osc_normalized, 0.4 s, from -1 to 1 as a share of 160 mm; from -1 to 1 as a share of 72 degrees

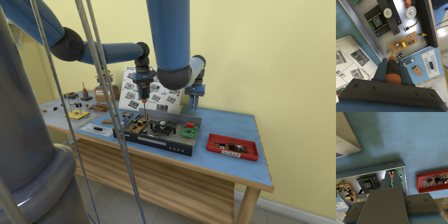R 460 -393 114, 0 0 -100, -42 -91 0, 11. L 504 -133 165, 0 0 -100, -46 89 0, 29. Base. Camera -272 -214 436, 90 -6 -43, -6 -100 1

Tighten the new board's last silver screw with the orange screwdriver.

[0.000, 0.000, 0.000, 0.000, 0.000, 0.000, 0.77, -0.006, -0.003, -0.005, 0.001, -0.006, 0.636, 1.00, 0.000, 0.000, 0.000]
